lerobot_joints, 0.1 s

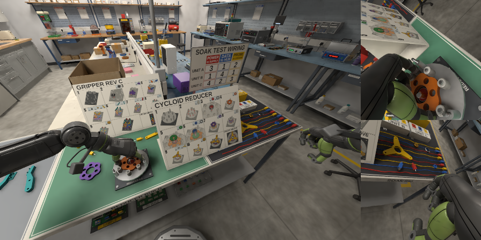R joints 113 105 -97 130 71 -76 40, 351 -441 1034, 0 -1 -100, 97 -25 0, 23, tips 16 21 107, 17 74 108, 6 43 74, -10 40 66, -21 39 60. L joints 72 74 -80 124 100 -53 -35, 365 204 936, 4 0 -100, -23 97 -1, 49, tips 13 -3 124, 16 -89 126, 6 -45 63, -10 -43 56, -22 -42 51. Torso joints 422. Base. Head 0 41. Camera 104 0 1399, 75 0 -66, 0 -100 0
{"right_j1.pos": 112.5, "right_j2.pos": 105.0, "right_j3.pos": -97.3, "right_j4.pos": 129.5, "right_j5.pos": 71.0, "right_j6.pos": -76.5, "right_j7.pos": 39.8, "right_grip.pos": 24, "right_thumb_x.pos": 16.3, "right_thumb_y.pos": 20.8, "right_thumb_z.pos": 106.8, "right_index_x.pos": 16.7, "right_index_y.pos": 73.9, "right_index_z.pos": 107.7, "right_middle_x.pos": 6.3, "right_middle_y.pos": 43.2, "right_middle_z.pos": 73.9, "right_ring_x.pos": -9.6, "right_ring_y.pos": 39.8, "right_ring_z.pos": 66.4, "right_little_x.pos": -21.0, "right_little_y.pos": 39.0, "right_little_z.pos": 59.7, "left_j1.pos": 72.1, "left_j2.pos": 74.1, "left_j3.pos": -80.1, "left_j4.pos": 123.9, "left_j5.pos": 99.9, "left_j6.pos": -52.9, "left_j7.pos": -34.5, "left_grip.pos": 51, "left_thumb_x.pos": 13.5, "left_thumb_y.pos": -2.7, "left_thumb_z.pos": 124.3, "left_index_x.pos": 16.3, "left_index_y.pos": -89.2, "left_index_z.pos": 125.9, "left_middle_x.pos": 6.1, "left_middle_y.pos": -45.1, "left_middle_z.pos": 63.0, "left_ring_x.pos": -10.1, "left_ring_y.pos": -42.8, "left_ring_z.pos": 56.2, "left_little_x.pos": -21.8, "left_little_y.pos": -41.6, "left_little_z.pos": 51.4, "t1.pos": 422.0, "forward.pos": 0.0, "left.pos": 0.0, "turn_left.pos": 0.0, "pan.pos": 0.1, "tilt.pos": 41.3}

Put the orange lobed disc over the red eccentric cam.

{"right_j1.pos": 112.5, "right_j2.pos": 105.0, "right_j3.pos": -97.3, "right_j4.pos": 129.5, "right_j5.pos": 71.0, "right_j6.pos": -76.5, "right_j7.pos": 39.8, "right_grip.pos": 24, "right_thumb_x.pos": 16.3, "right_thumb_y.pos": 20.7, "right_thumb_z.pos": 106.8, "right_index_x.pos": 16.8, "right_index_y.pos": 73.5, "right_index_z.pos": 107.6, "right_middle_x.pos": 6.3, "right_middle_y.pos": 43.4, "right_middle_z.pos": 73.2, "right_ring_x.pos": -9.7, "right_ring_y.pos": 40.2, "right_ring_z.pos": 66.0, "right_little_x.pos": -21.2, "right_little_y.pos": 39.3, "right_little_z.pos": 59.5, "left_j1.pos": 71.0, "left_j2.pos": 74.0, "left_j3.pos": -80.6, "left_j4.pos": 123.4, "left_j5.pos": 99.2, "left_j6.pos": -51.9, "left_j7.pos": -35.2, "left_grip.pos": 36, "left_thumb_x.pos": 15.5, "left_thumb_y.pos": -16.9, "left_thumb_z.pos": 124.4, "left_index_x.pos": 16.1, "left_index_y.pos": -76.4, "left_index_z.pos": 126.3, "left_middle_x.pos": 6.0, "left_middle_y.pos": -45.1, "left_middle_z.pos": 62.9, "left_ring_x.pos": -10.6, "left_ring_y.pos": -42.6, "left_ring_z.pos": 56.0, "left_little_x.pos": -21.4, "left_little_y.pos": -41.6, "left_little_z.pos": 51.4, "t1.pos": 421.9, "forward.pos": -0.1, "left.pos": 0.0, "turn_left.pos": 0.0, "pan.pos": 0.2, "tilt.pos": 41.3}
